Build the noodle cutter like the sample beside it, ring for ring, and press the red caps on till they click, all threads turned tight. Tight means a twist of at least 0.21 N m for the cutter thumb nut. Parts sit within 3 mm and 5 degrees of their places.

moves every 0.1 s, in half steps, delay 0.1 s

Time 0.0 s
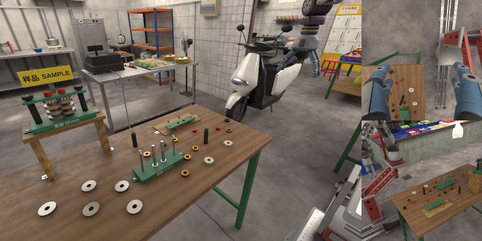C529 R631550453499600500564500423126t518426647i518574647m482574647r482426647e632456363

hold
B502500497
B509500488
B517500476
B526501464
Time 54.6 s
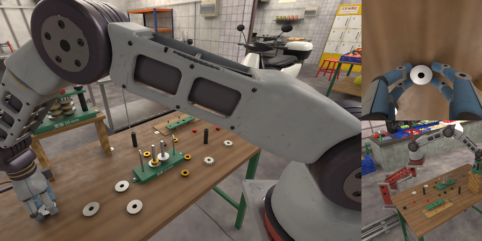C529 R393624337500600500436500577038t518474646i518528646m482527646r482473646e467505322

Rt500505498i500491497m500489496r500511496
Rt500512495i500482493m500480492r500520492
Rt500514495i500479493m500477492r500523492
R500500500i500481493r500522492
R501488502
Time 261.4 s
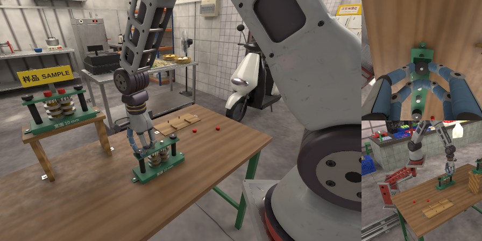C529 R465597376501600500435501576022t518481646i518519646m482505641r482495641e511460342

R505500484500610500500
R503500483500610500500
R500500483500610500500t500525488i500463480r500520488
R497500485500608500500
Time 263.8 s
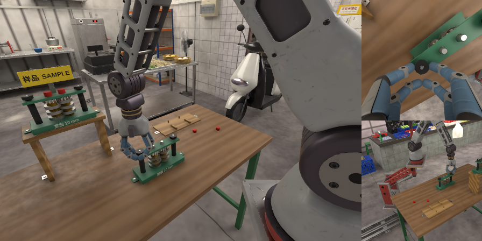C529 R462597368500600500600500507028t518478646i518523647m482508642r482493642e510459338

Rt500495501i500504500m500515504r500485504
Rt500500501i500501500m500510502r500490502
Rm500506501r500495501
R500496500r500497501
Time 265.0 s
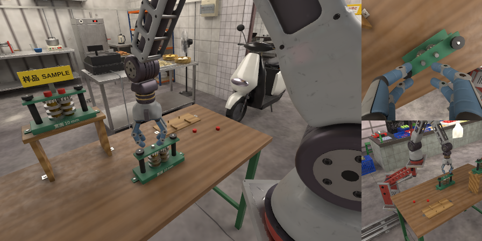C529 R474589380500600499599500517039t519473647i518527646m482526646r482473647e520454341

R573496573500448500500
R573500573502440499500
R572504574502434499500
R573506573502432499500
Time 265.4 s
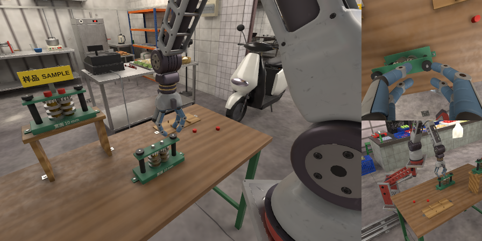C529 R490588396500600499585501552039t519473647i518527646m482526646r482473647e528454348

R573510573499430498500
R572512571499428498500
R572516571502426499500
R572518571503426500500
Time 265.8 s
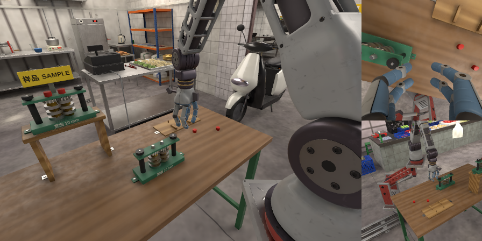C529 R506590412501600498548501588039t519473647i518527646m482526646r482473647e535457358

R571524569500428500500
R569526571500430500500
R569530571502432499500
R570534568502434499500
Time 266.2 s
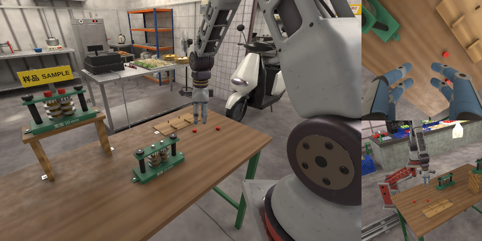C529 R521595428500600499496501600039t519473647i518527646m482526646r482473647e542462368

R567540567502440499500
R566542566502446499500
R565548564500452500500
R562550561500460500500
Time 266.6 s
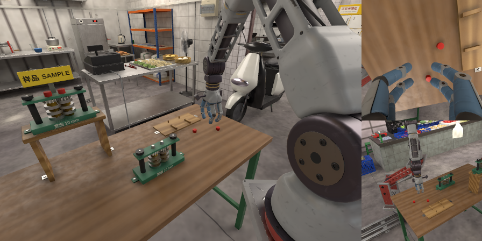C529 R536603442501600500452500588039t519473647i518527646m482526646r482473647e549471380

R555550554502476499500
R545546544
R530534530
R517520517
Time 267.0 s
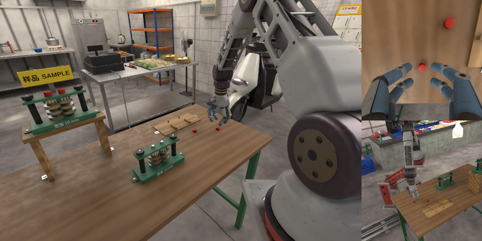C529 R548614454501600500436500577039t519473647i518527646m482526646r482473647e555483390

R508510507
R502504503500500500500
hold
hold
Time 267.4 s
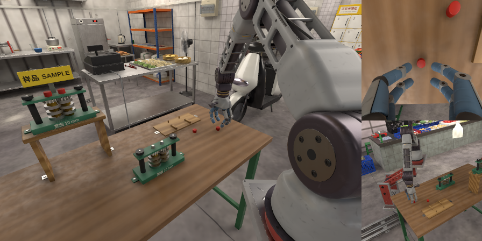C529 R551617457501600500436500577039t519473647i518527646m482526646r482473647e556486392

hold
R500518500t500504499i500497500m500498500r500503500
R501534502m500497500r500504499
R501532502t500511496i500486496m500486496r500515495
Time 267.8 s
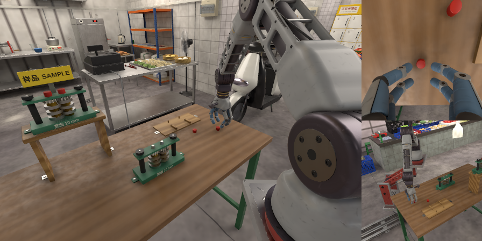C529 R551619457501600500436500577035t519475646i518526646m482526646r482475647e556487392

R502520499t500501500i500499500m500499500r500501500
R502510499t500503500i500495499m500495499r500505499
Rt500496502i500505502m500505502r500494502
hold
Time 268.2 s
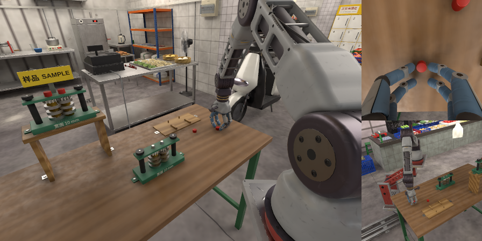C529 R551623457501600500436500577024t519480645i518520645m482519645r482481645e556490394

hold
Rt500503501i500497501m500498501r500503501
Rt500505500m500496500
Rt500505500i500495500m500495500
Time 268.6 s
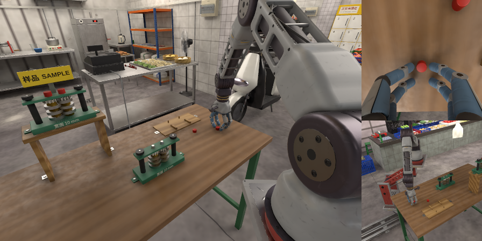C529 R551623457501600500436500577027t519479647i518522647m482522647r482479646e556490394

Rt500506500i500494500m500495500r500505500
Ri500494500m500495500r500505500
Rt500502499i500496499m500498499r500503499
Rt500506497i500489496m500492497r500508497
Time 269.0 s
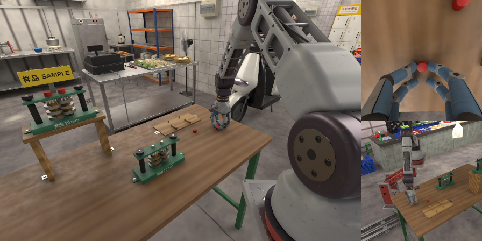C529 R551623457501600500436500577019t519484647i518518648m482516646r482484647e556490394

Rt500511495i500483492m500487494r500513494
R497494500t500512495i500483492m500487494r500513494
R495480496
R483462487500496500500t500512495
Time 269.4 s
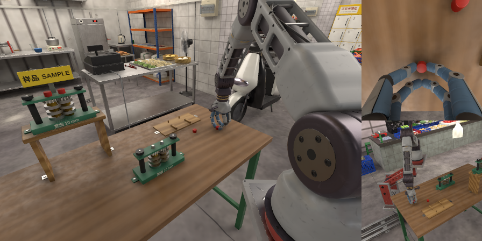C529 R551622457501600500436500577016t519484646i518516646m482506642r482494642e556490394

R467444472500492500500i500484494m500495498
R449436458500484500500
R438438449500474500500
R430446445500466500500
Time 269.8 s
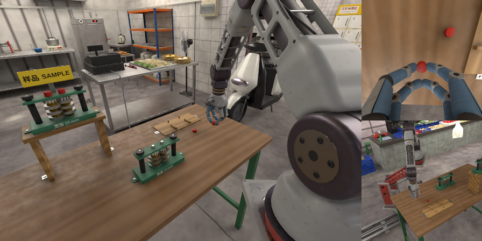C529 R542610450501600501430500571016t519484646i518516646m482506642r482494642e553480387

R426452440499460498500
R425456438497456500500
R424460437498452501500
R424462437498450501500
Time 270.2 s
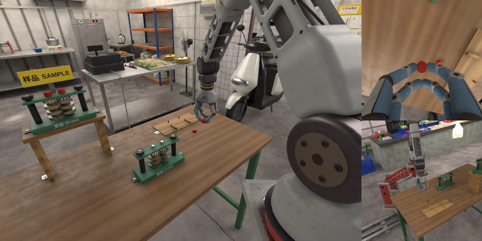C529 R526600437501600501411500546016t519484646i518516646m482506642r482494642e545469376

R422466438500450500500
R421470436500450500500
R420472435498450501500
R420476435498452501500
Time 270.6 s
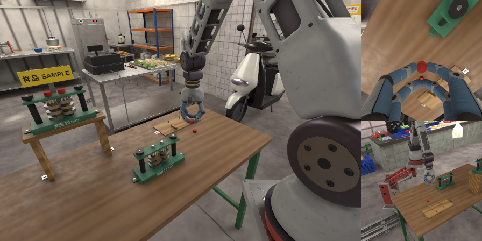C529 R509593423501600502400501509016t519484646i518516646m482506642r482494642e537461365

R420480435498456501500
R418484436500460500500
R419490433500464500500
R423500435498472501500
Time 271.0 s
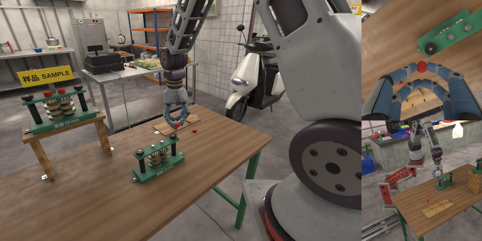C529 R492589408500600502403501477016t519484646i518516646m482506642r482494642e530458355

R431510444498484501500
R448516459
R468516474500498500500
R485512489
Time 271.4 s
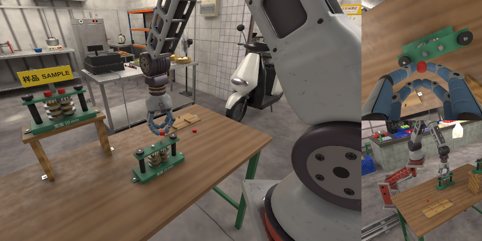C529 R478591397500600501406501467016t519484646i518516646m482506642r482494642e522458350

R494508495
hold
hold
hold
hold
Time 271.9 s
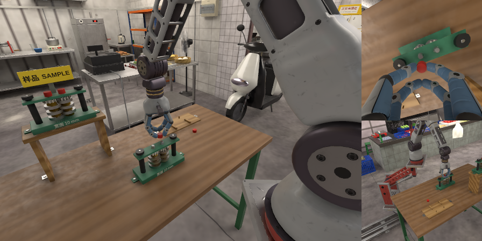C529 R477592396500600501406501466016t519484646i518516646m482506642r482494642e520459350

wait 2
R504500492
R508502484
R509504481
R508508484
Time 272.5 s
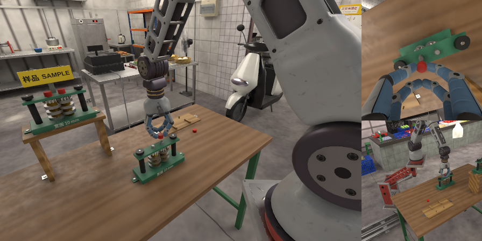C529 R478592395500600501406500467016t519484646i518516646m482506642r482494642e520458349

R506508491
R502508496
R499508498
R500508500
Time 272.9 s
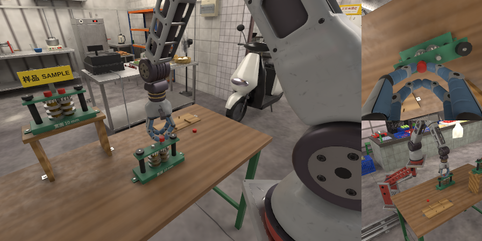C529 R479594392500600501406500467016t519484646i518516646m482506642r482494642e520458349

R500508500
R500508500
hold
hold
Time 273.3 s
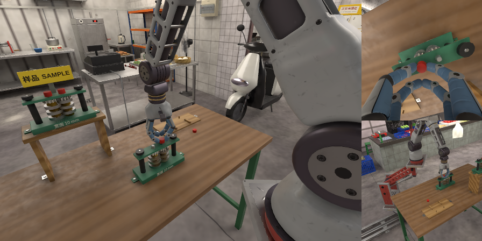C529 R479596392500600501406501467016t519484646i518516646m482506642r482494642e519459350

hold
R500504500
R500510500
hold
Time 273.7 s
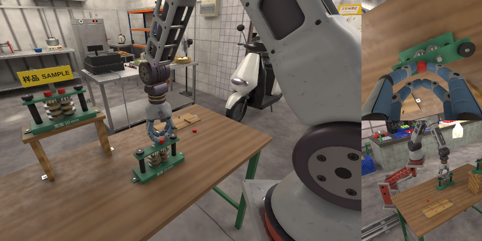C529 R479596392500600501406500467016t519484646i518516646m482506642r482494642e519459350

hold
hold
hold
Rt500506498i500492498m500497499r500503499
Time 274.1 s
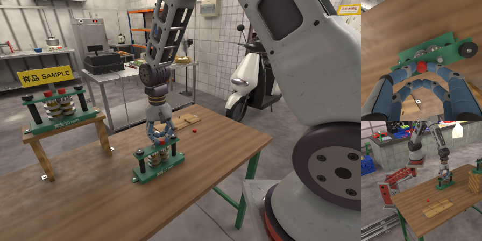C529 R479597392500600501406500467016t519484646i518516646m482506642r482494642e519460350

Rt500499500i500499500m500499500r500501500
Ri500500499m500501500r500499500
Ri500500499
Rt500499500i500501500m500501500r500499500
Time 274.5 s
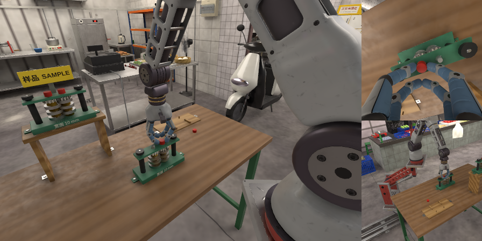C529 R479597392500600501406500467019t519483646i518518646m482507643r482493643e519460350

Ri500501500m500501500r500499500
Rt500495500i500505500m500505501r500495501
Rt500495500i500506500m500511502r500489502
Ri500504500m500512503r500488503
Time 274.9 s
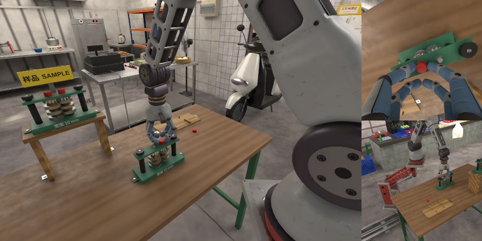C529 R479597392500600501406500467023t519481647i518520646m482509643r482491643e519460350

Rm500509502r500490502
Rm500506502r500494502
hold
R500492500r500498501
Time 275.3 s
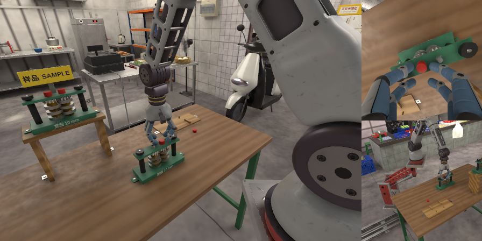C529 R479597392500600501406500467031t519477647i518524646m482521646r482479646e519460350

R500478500
R507468510m500501500
R519468529500502500500
R535482551500514500500
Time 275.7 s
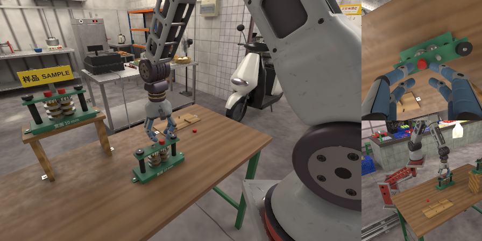C529 R479593393500600501406500466031t519477647i518524646m482523646r482477647e521458349

R551502572500530500500
R557520585500546500500
R558532586500556500500
R557536585500562500500
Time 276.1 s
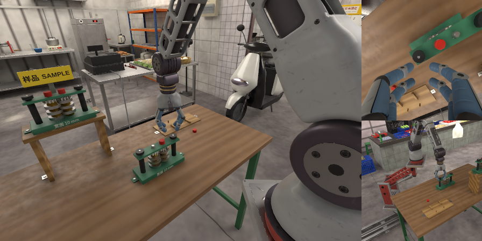C529 R489593407500600501401500487031t519477647i518524646m482523646r482477647e526459356

R557540585500568500500
R556544583502570499500
R556546583502568499500
R555546581502564499500
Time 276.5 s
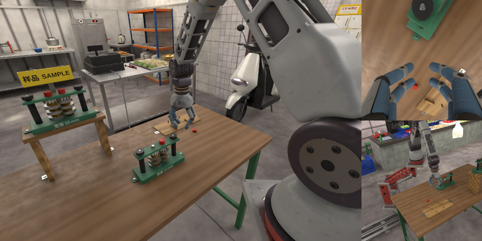C529 R502601426501600500407500536031t519477647i518524646m482523646r482477647e530468370

R555546581500558500500
R551546576500546500500
R548542569503532500500
R537534554503518500500
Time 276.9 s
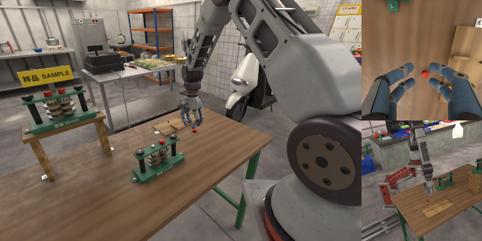C529 R513611444501600499430501572031t519477647i518524646m482523646r482477647e535480383

R523522535
R513512518
R505504506
hold
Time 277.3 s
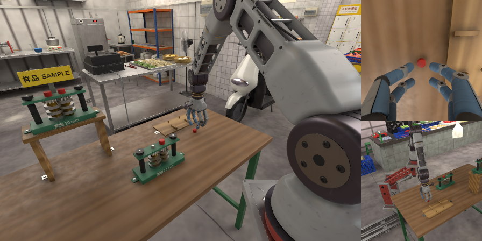C529 R519617452500600500436500577031t519477647i518524646m482523646r482477647e538487389

R500500500
hold
hold
hold
R499518498
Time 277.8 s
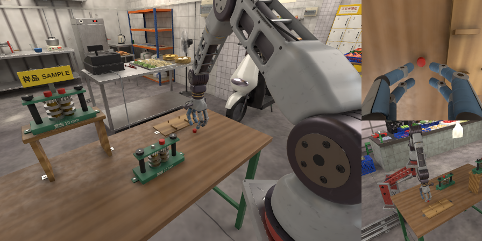C529 R520617452501600500436500577031t519477647i518524646m482523646r482477647e539487389

R499532498
R499532498
R499520498
R500510500
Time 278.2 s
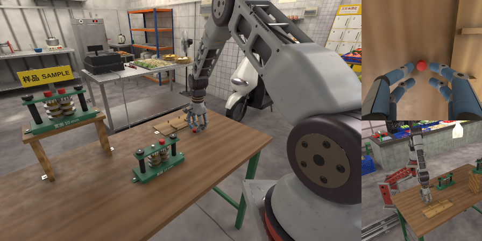C529 R519622452501600500436500577031t519477647i518524646m482523646r482477647e538490391

R500504500
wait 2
Rt500502500i500499500m500499500r500502500
Rt500505500i500496500m500496500r500505500
Ri500492500
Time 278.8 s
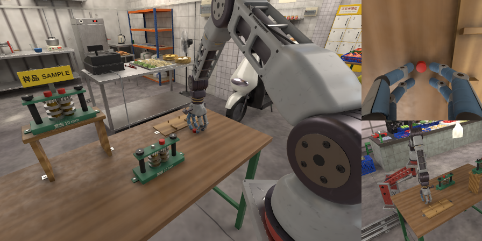C529 R519623452501600500436500577030t519477647i518524646m482523646r482477647e538491391

Rt500505500i500496500m500496500r500505500
Rt500505500i500496500m500496500r500505500
Rt499500500i500499500m500496500
Ri500500501m500496500
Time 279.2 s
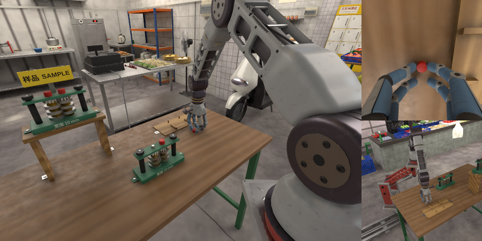C529 R519623452501600500436500577020t519483647i518519647m482519646r482483647e538491391

Rt500505498i500493498m500495498r500506498
Rt500511496i500486495m500489496r500512495
Rt500514495i500481492m500485493r500516492
R500498500r500512494
